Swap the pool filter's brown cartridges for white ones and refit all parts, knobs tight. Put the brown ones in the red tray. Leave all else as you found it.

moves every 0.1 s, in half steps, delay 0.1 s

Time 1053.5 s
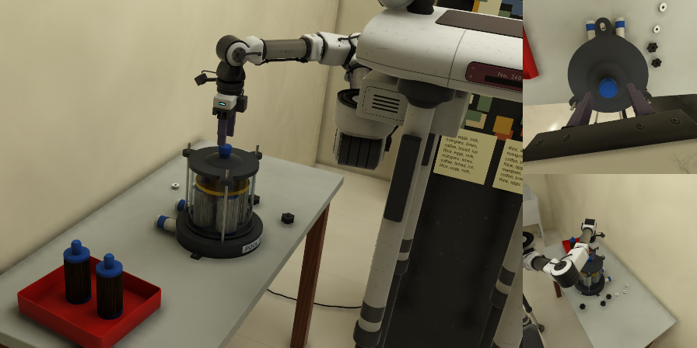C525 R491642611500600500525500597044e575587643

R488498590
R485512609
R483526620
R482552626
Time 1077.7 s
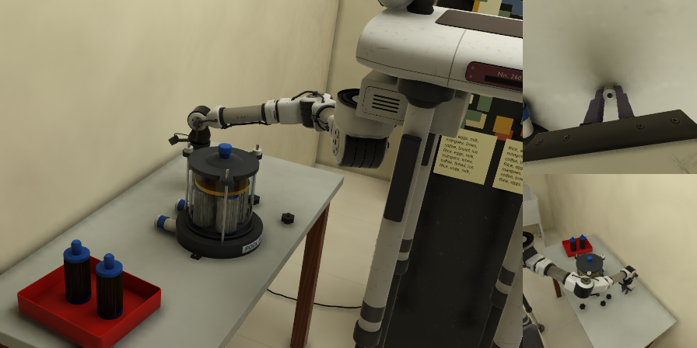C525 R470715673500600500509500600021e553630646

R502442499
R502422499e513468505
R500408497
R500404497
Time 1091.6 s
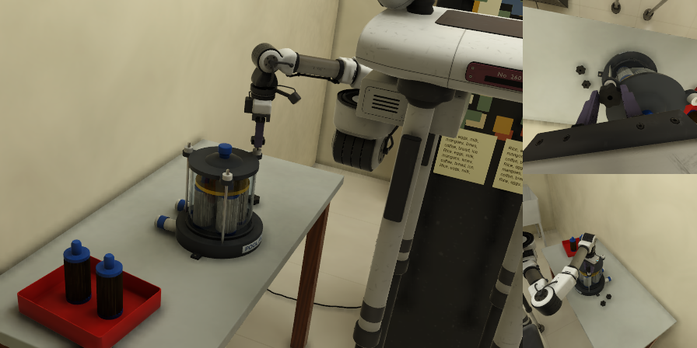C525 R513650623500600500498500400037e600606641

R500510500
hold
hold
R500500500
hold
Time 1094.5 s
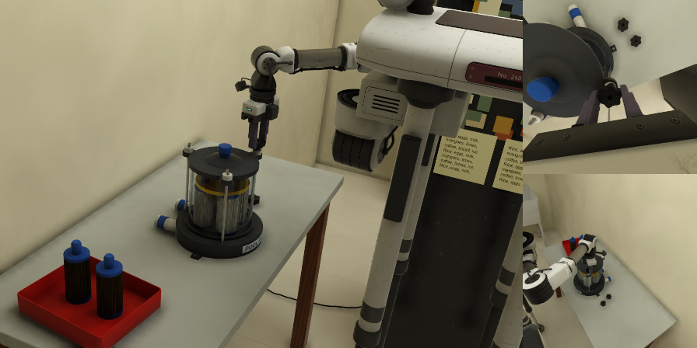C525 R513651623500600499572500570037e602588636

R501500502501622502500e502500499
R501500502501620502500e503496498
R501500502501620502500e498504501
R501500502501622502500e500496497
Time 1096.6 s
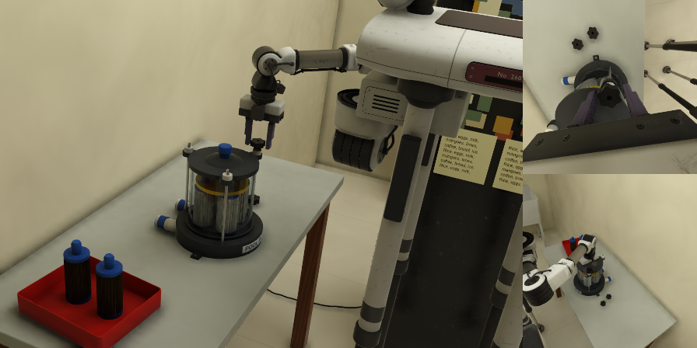C525 R513651623500600500599500489047e602592637

R500500500500380500500e498548514
R500500500500380500500
R500500500502382499500
R499500498502382499500
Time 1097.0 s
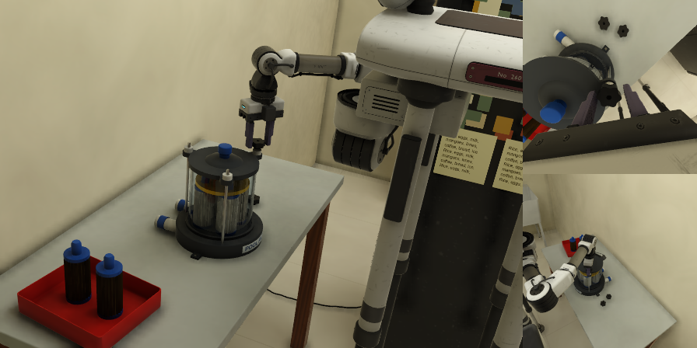C525 R513652623500600500573500568047e602601640

R500500500500382497500
R500500500499380498500e495516503
R498500501499380498500e498502501
R500500500500382500500
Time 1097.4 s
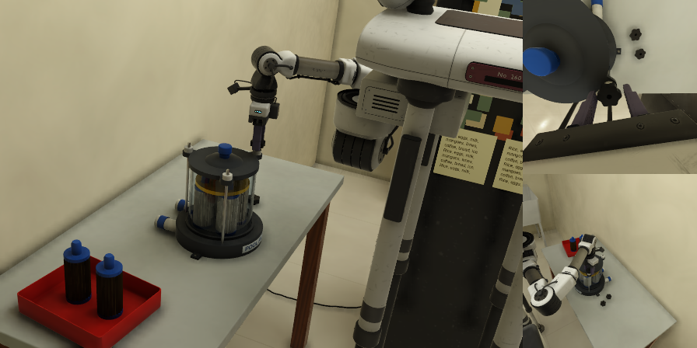C525 R513652623500600500496500600047e601605641

R500500500502382499500e502494499
R500500500502380499500e499492498
R500498500500380497500
R499500498499380498500e500498500
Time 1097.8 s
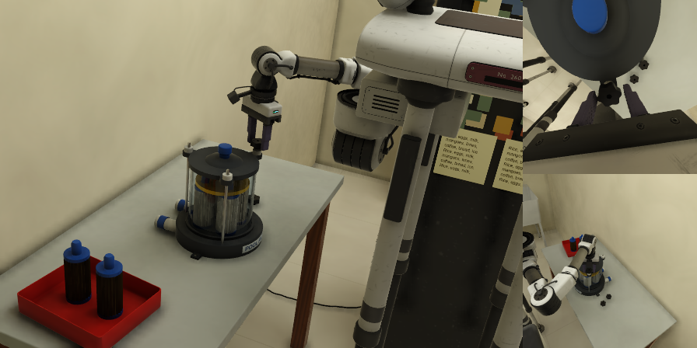C525 R513651623500600501422500562047e600606641

R498500501499382498500e502492499
R500500500500382500500
R499500498500380500500e502496499
R500500500500380497500
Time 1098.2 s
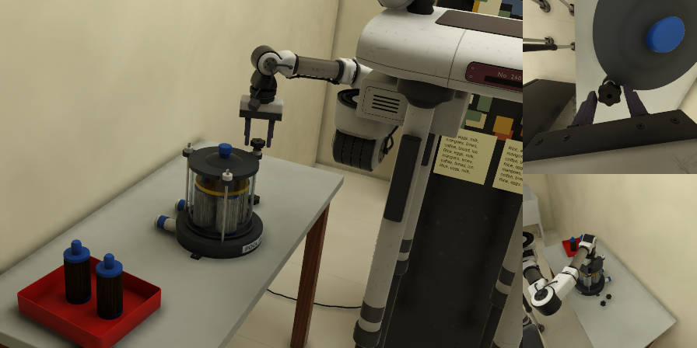C525 R513651623500600500402499481047e600606641

R501500502500382497500e497506502
R500500500499382498500e502494499
R500500500500380500500
R500498500502388499460e495514503
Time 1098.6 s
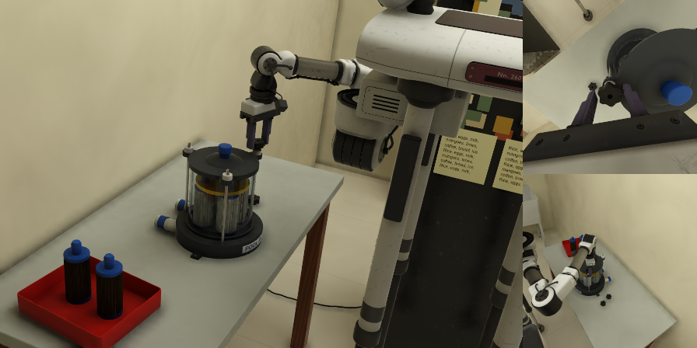C525 R513651623500600500450500413047e600605641

R499500498500428500460
R500500500500472500460
hold
R500500500500502500460
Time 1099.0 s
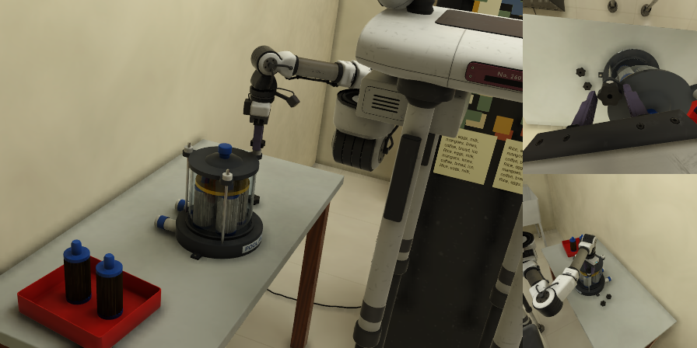C525 R513651623500600500491500400038e600608641

R500500500500502500490
R500500500500508500490
R501500502500548500490
R501500502500594500500
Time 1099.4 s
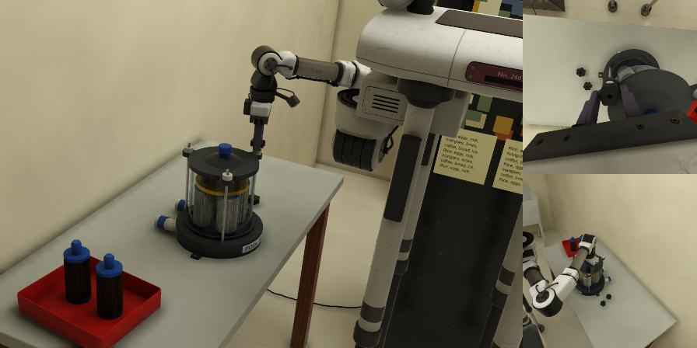C525 R513651623500600500485500401037e600607641

R500500500500616500500
R500502500500622500500e507454490
R500502500501622502500
R500502500501622502500
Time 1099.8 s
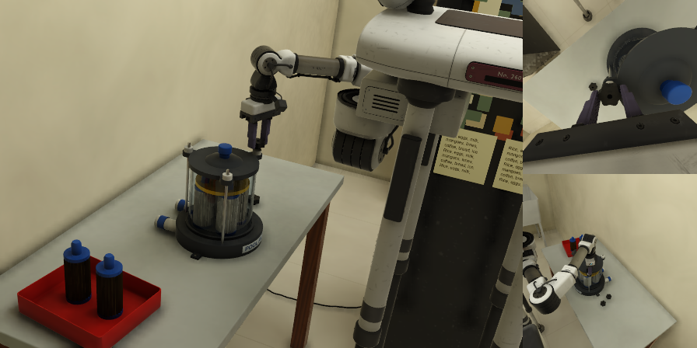C525 R513651623500600500417500444037e601598639

R500502500500620503500
R500502500500620503500
R500502500501622502500
R498502501501622502500e503466488
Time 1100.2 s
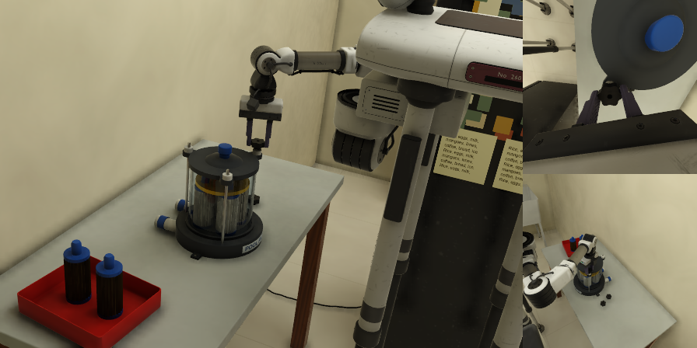C525 R513651623501600500404501527037e601589637

R498502501502622503500e504490495
R498502501502622503500
R498502501502620503500e504502499
R498502501502620503500e502500499
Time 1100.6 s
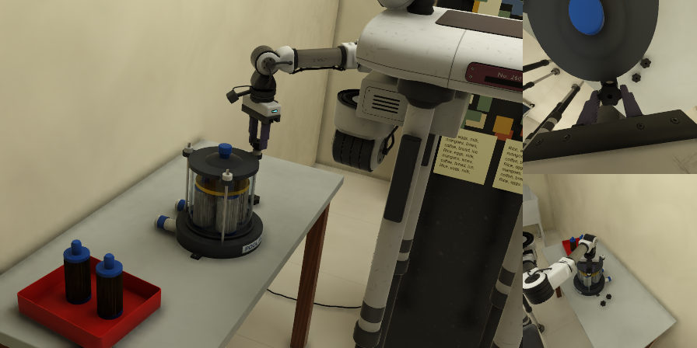C525 R513651623501600499460501591037e602587636

R498502501504622502500e502510503
R498502501504622502500e503496498
R498502501504622502500e500504500
R498502501503622500500e497496500
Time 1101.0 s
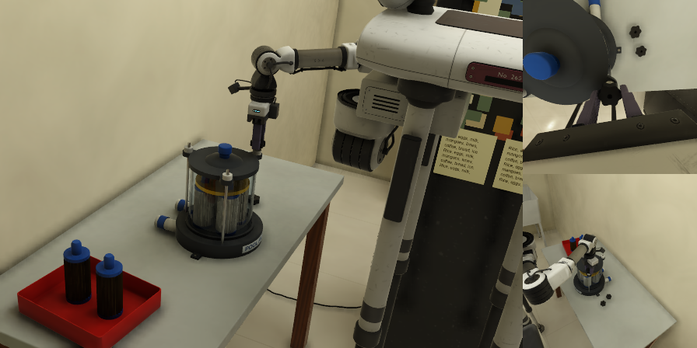C525 R513651623500600499544501590037e602587636

R498502501503620500500e498506504
R500502503503620500500e500498500
R500502503503622500500e499496498
R500502503501622502500e499496498
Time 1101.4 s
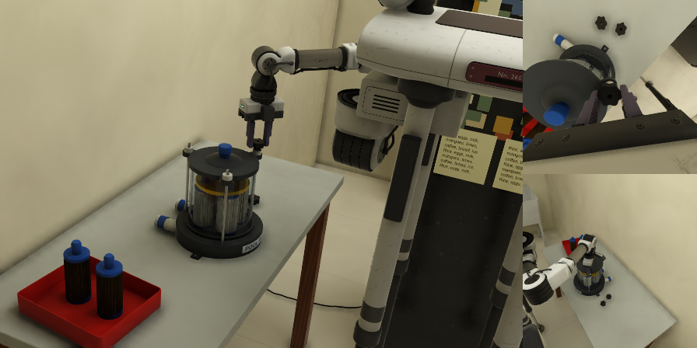C525 R513651623500600499597500524037e602587636

R500502503501622502500e498502501
R500502503501622502500e498504501
R500502503501622502500
R500502503501614502500e498468487
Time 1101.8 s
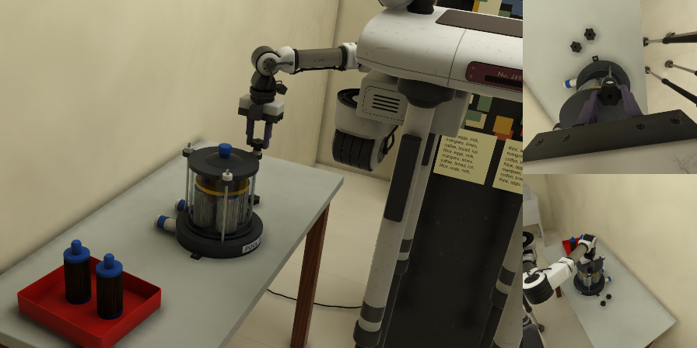C525 R513651623500600499580500441037e602586635

R500502503501572502500
R500502503501528502500
hold
hold
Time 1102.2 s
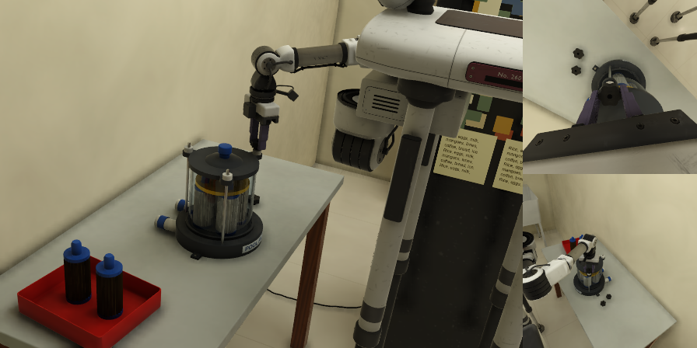C525 R513651623500600499548499412037e602583634

R500500500500500500500
hold
hold
hold
R500500500500500500510
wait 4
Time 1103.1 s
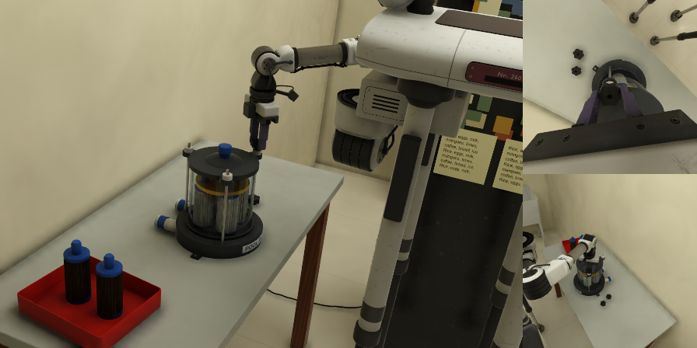C525 R513651623500600499547499412045e602583634

hold
R500500500500496500500
R501500502502460499500
R501500502502414499500
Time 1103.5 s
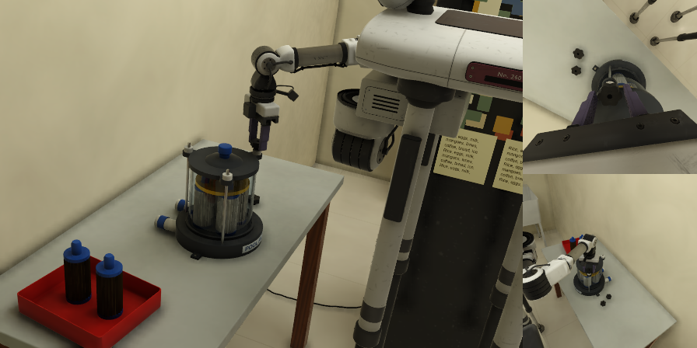C525 R513651623500600500557500418047e602584634

R500502500500386500500
R500502500500380500500
R500500500500378500500e497552517
R500500500502378499500
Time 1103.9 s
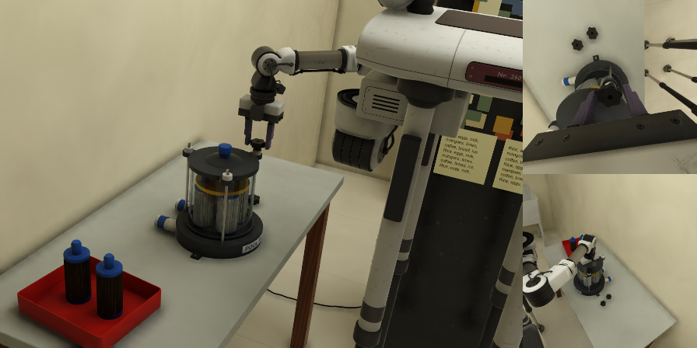C525 R513652623500600500599500487047e602593638

R498500501502378499500
R500500500500378497500
R500500500499378498500
R500500500500380500500
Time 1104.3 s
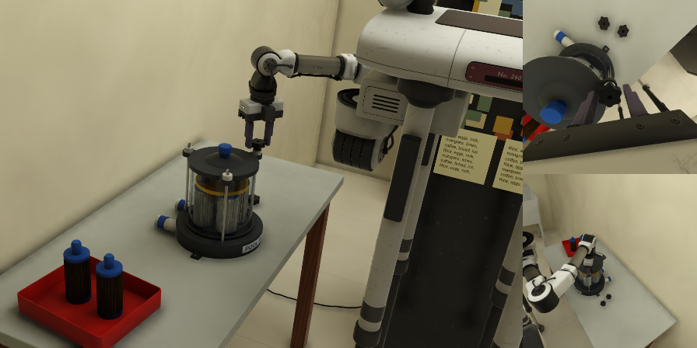C525 R513652623500600500573500569047e601602640

R500500500500380500500
R499500498500378497500e495506503
R500500500500378497500e498498501
R500500500502378499500
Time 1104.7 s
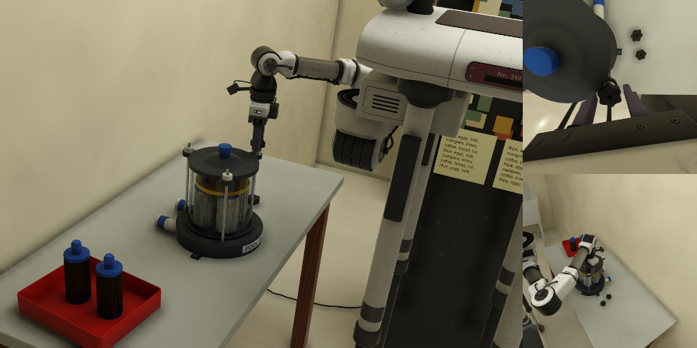C525 R513652623500600500494500600047e600605641

R500500500500378500500e503494498
R500500500499378498500
R500500500500380497500e497506502
R500500500500380500500e503496498
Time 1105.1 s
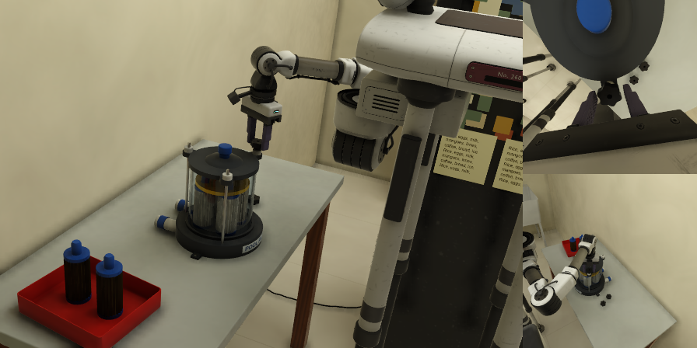C525 R513652623500600500419500559047e600606641

R500500500500378500500
R500500500499378498500e501504502
R499500498500378497500e500490500
R500500500502378499500
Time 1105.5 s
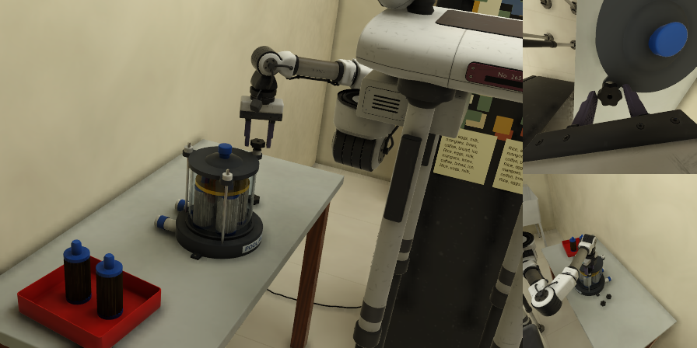C525 R513652623500600500403500476047e600605641

R500500500500378500500e502500499
R500500500499380498500e502494499
R501500502500380497500
R500500500502382499460
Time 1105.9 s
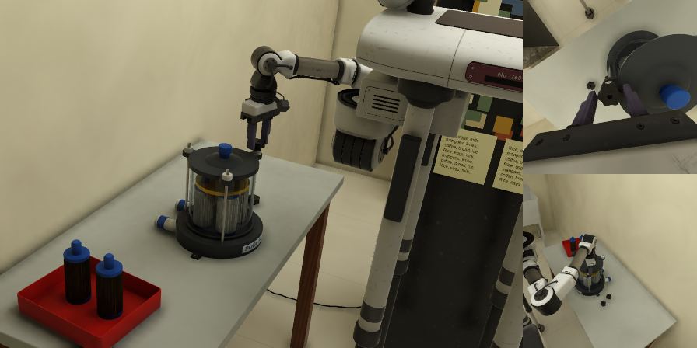C525 R513652623500600500456500410047e600606641

R500500500500418500460
R500500500500464500460
hold
R500500500502500499462
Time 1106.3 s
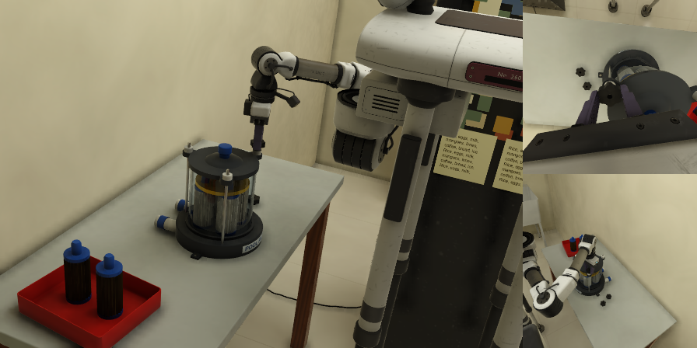C525 R513652623500600500492500400037e600609642

hold
R500500500500504500500
R500500500500540500500
R500500500500586500500
R500500500500614500500
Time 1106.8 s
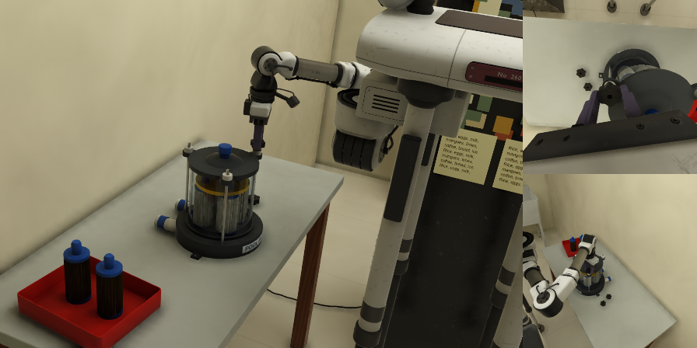C525 R513652623500600500473500404037e600607641

R500500500501620502500
R500502500501620502500e507458490
R500502500500620503500
R500502500500622503500
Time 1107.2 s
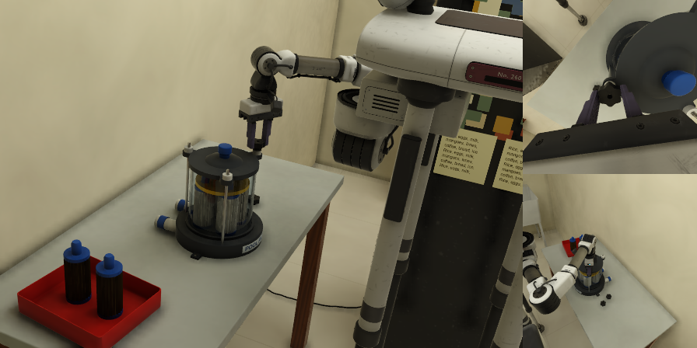C525 R513652623500600500409500458037e601598639

R500502500500622503500
R500502500500622503500
R500502500501622502500
R500502500501622502500
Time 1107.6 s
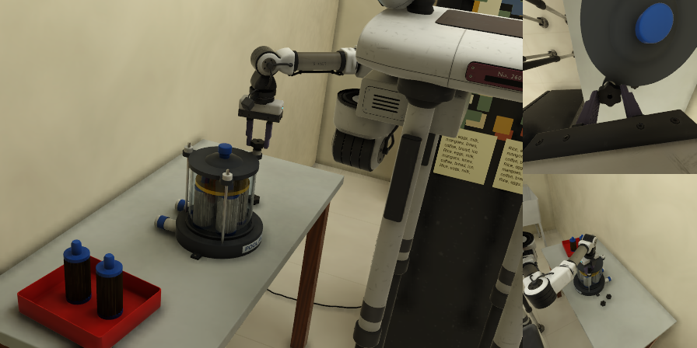C525 R513652623501600500410501543037e602590637

R500502500502620503500e503486493
R500502500502620503500
R500502500502622503500e504504499
R500502500501622502500e502500499
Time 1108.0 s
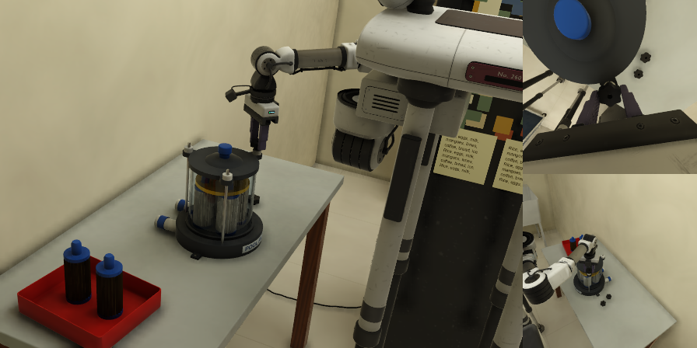C525 R513652623500600499475501597037e602587635

R498500501501620502500e501512504
R498502501501620502500e500498500
R498502501501622502500e498504501
R498502501501622502500e499498498
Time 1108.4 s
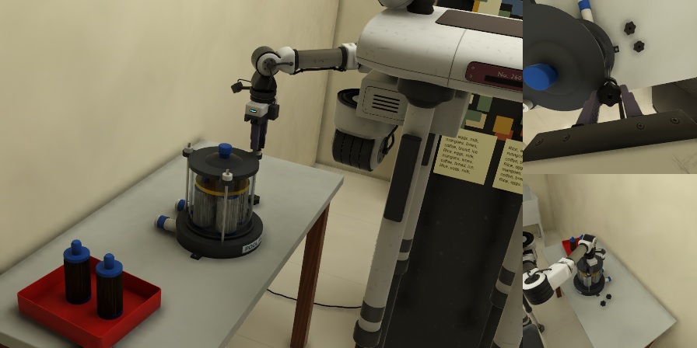C525 R513652623500600500558500582037e602587636

R500502500501622502500e500496497
R500502500501622502500e502498499
R500502500501622502500e501504502
R498500501501622502500e502506503
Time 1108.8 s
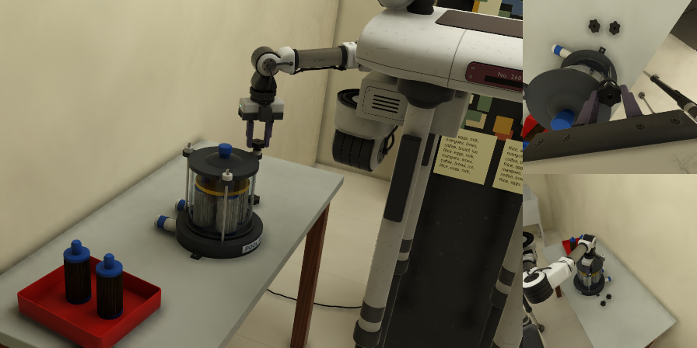C525 R513652623500600500600500507037e602587636

R498500501501620502500
R500500500501620502500e500476490
R500500500501618502500e505494497
R500500500501582502500
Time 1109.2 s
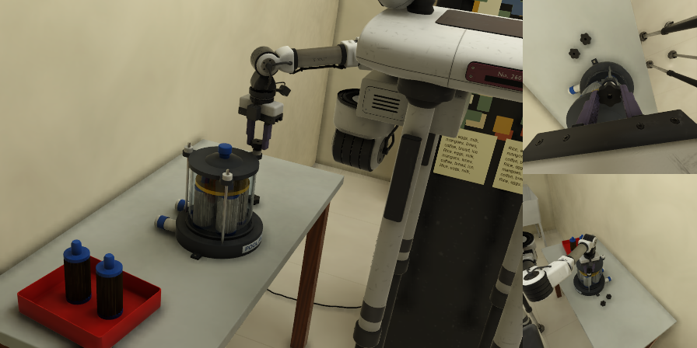C525 R513652623501600500570499429037e601585635

R500500500501536502500
hold
hold
R500500500501500502510
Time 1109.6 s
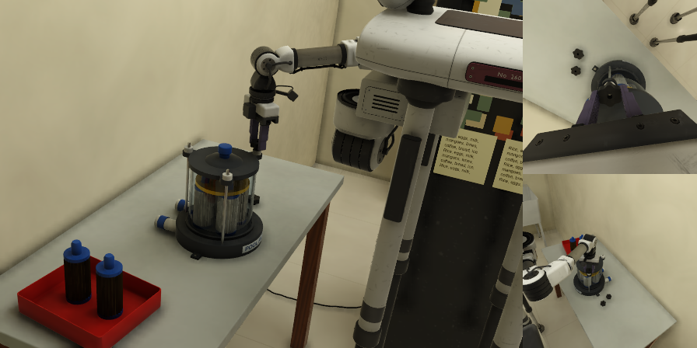C525 R513652623501600499549499413037e601584635

hold
hold
hold
R501500502501498502500
R501500502501460502500e500524507
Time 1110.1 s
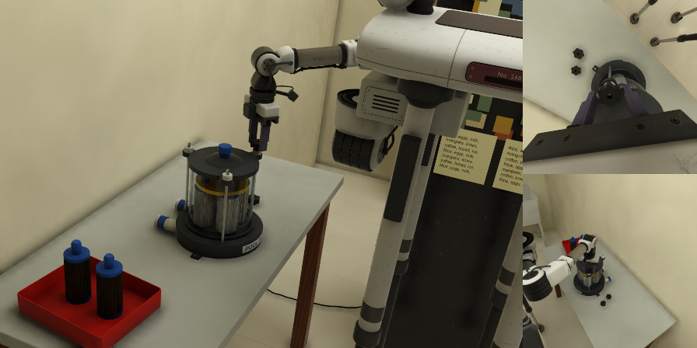C525 R513652623500600500550500413047e602585635

R500500500502414499500
R499500498500386497500
R498502501499380498500
R500500500500378500500
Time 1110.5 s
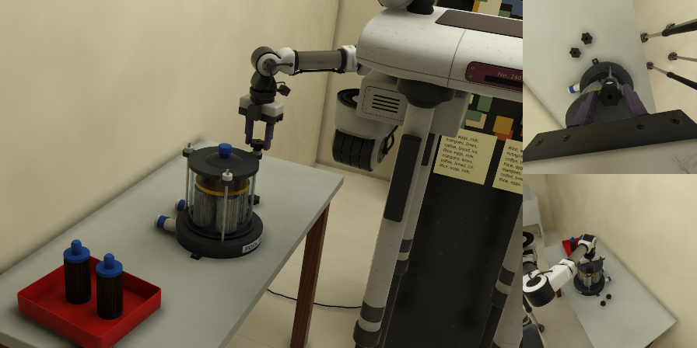C525 R513652623500600500595500467047e602593638

R500500500500378500500e499546513
R500500500502380499500
R500500500500380497500
R500500500502378499500
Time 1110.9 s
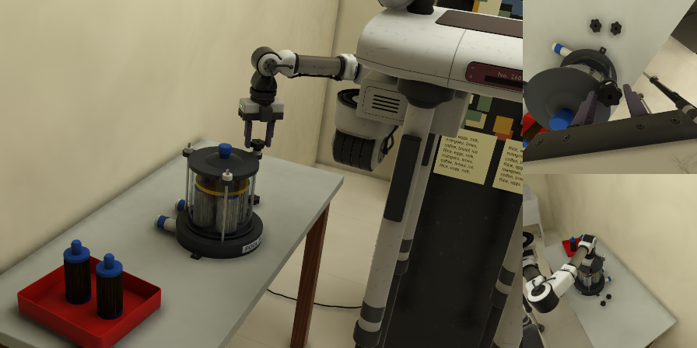C525 R513652623500600500586500552047e601601640

R500500500500378500500
R500500500499378498500e497510502
R500500500500380497500e498500501
R500500500502380499500
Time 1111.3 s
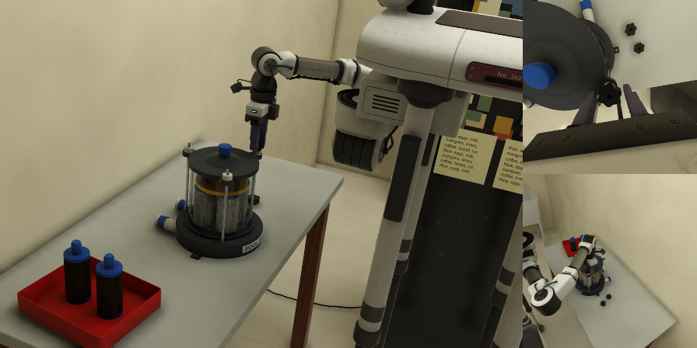C525 R513652623500600500515500599047e600605641

R499500498500378500500e500502500
R500500500499378498500e502494499
R500500500500380497500
R500500500499380498500e500498500
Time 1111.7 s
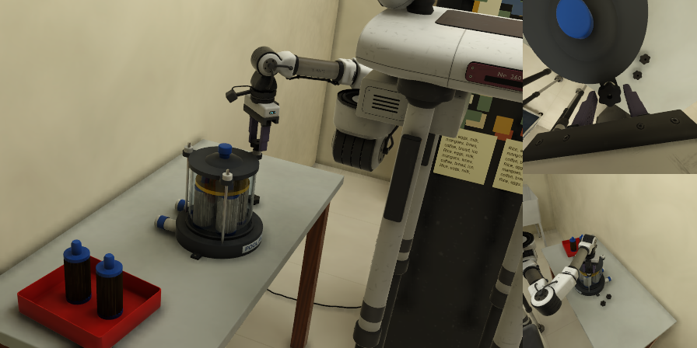C525 R513652623500600500434500575047e600606641

R500500500500378500500e503494498
R501500502500378500500
R500500500502378499500e502494499
R498500501500378497500
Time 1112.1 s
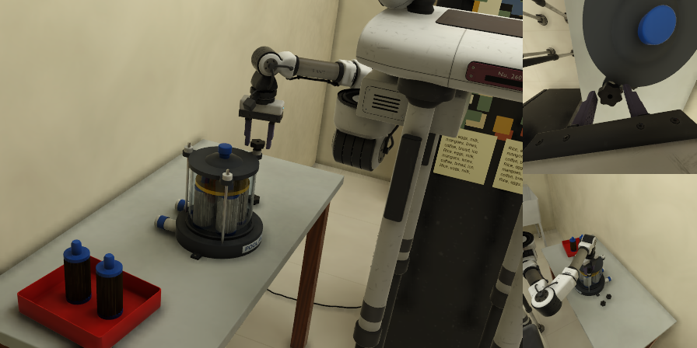C525 R513652623500600500400500497047e600606641

R500500500500378497500e497506502
R500500500499380498500e502494499
R500500500500380500500
R500500500500378500500e498512501
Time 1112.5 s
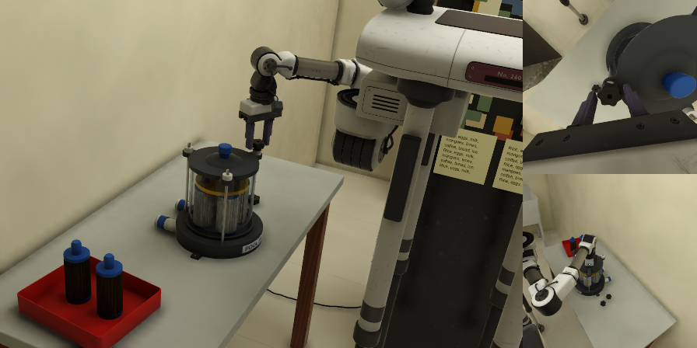C525 R513652623500600500438500421047e600606641

R499502498499382498460
R500500500500418497460
R500500500502464499460
hold
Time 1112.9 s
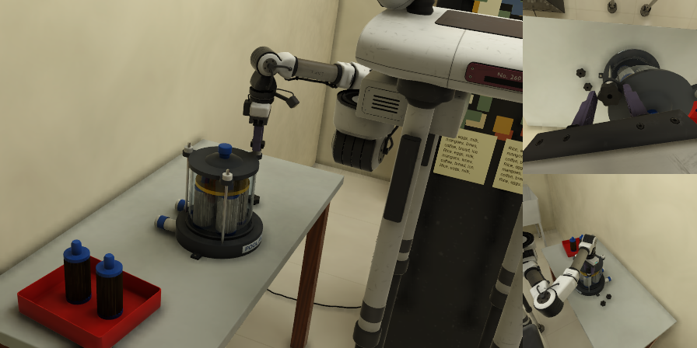C525 R513652623500600500492500400047e599609642

R500500500
R500500500500500500490
R500500500500504500490
R500500500498540501490
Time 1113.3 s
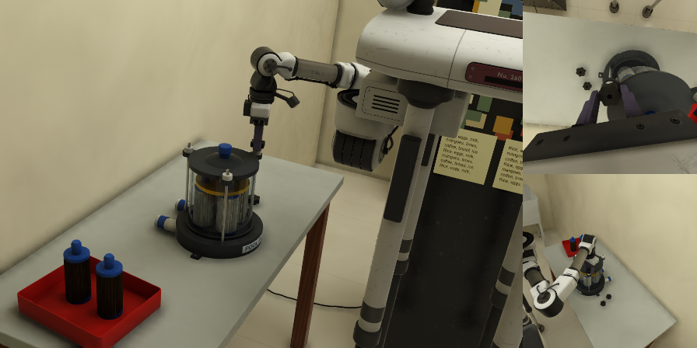C525 R513652623500600500492500400038e599609642

R500500500498586501500
R500500500500614503500
R500500500500620503500
R500500500500622503500
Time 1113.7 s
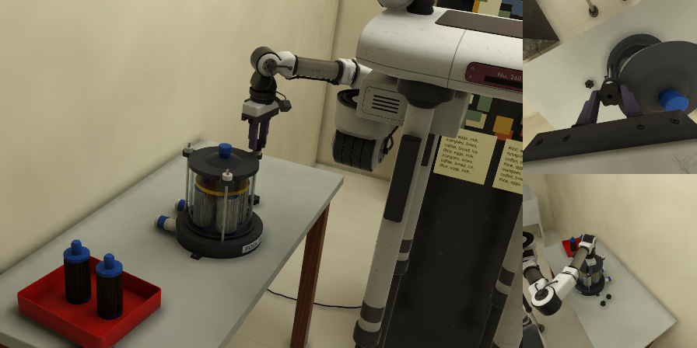C525 R513652623500600500428501430038e600603641

R500500500500622503500
R500500500500622503500
R500500500500620503500
R500500500500620503500
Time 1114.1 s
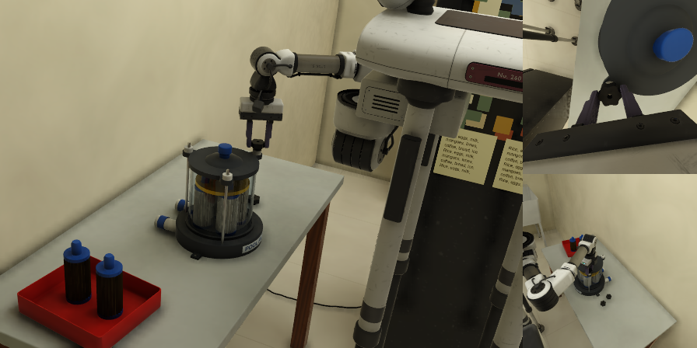C525 R513652623501600500401501511037e601595639

R500500500501622504500
R500500500502622503500
R500500500502622503500e503468488
R500500500502620503500e501490494
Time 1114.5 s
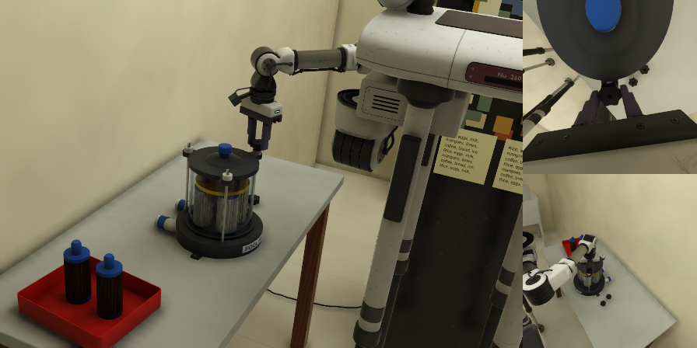C525 R513652623501600499445501583037e602588636

R498500501502620503500e503498498
R498500501503622500500e501502502
R498500501503622500500e499492498
R498500501503622500500e501502502
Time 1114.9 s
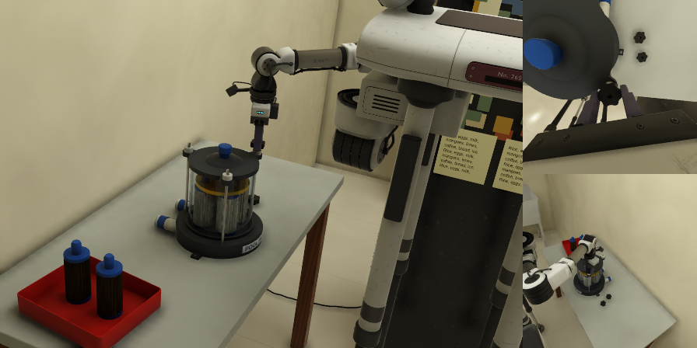C525 R513652623500600499528501596037e602588636

R498500501503622500500
R498500501503622500500e500498500
R498500501503620500500e497496500
R498500501503620500500e498508504
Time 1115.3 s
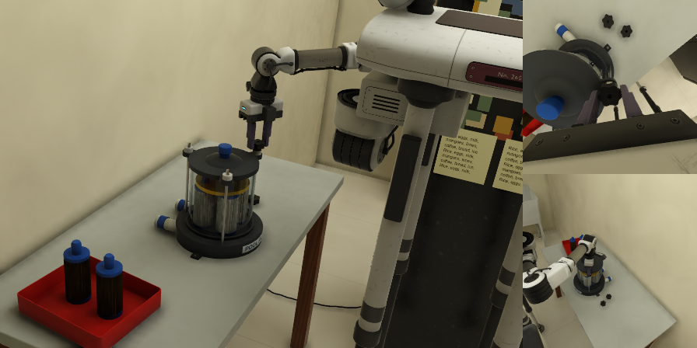C525 R513652623500600499592500540037e602587636

R500500503503622500500e500498500
R500500503501622502500e499498498
R500500503501622502500e499496498
R500500503501622502500
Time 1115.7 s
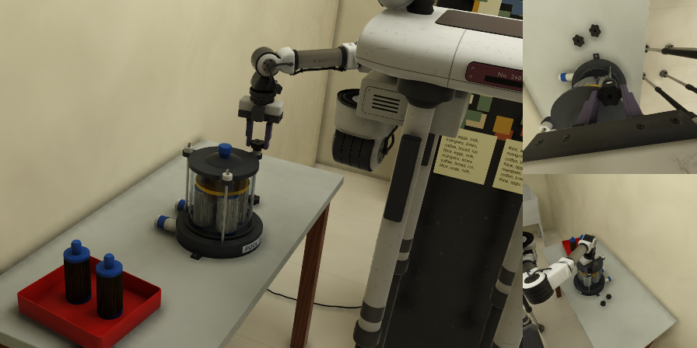C525 R513652623500600499589500455037e602587636

R501500502501618502500
R501500502501582502500e500470486
R501500502501536502500
hold
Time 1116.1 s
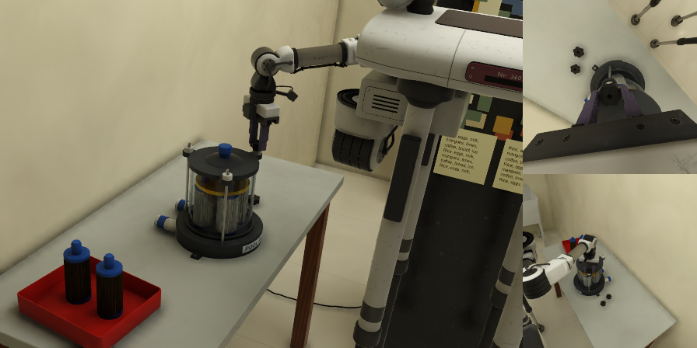C525 R513652623500600499550499413037e602582634

hold
R501500502503500500519
hold
hold
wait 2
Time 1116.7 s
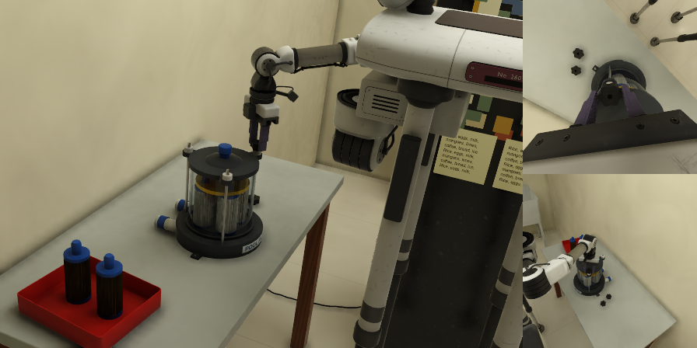C525 R513652623500600500549500413055e602582633

hold
hold
hold
R500488500500498500500
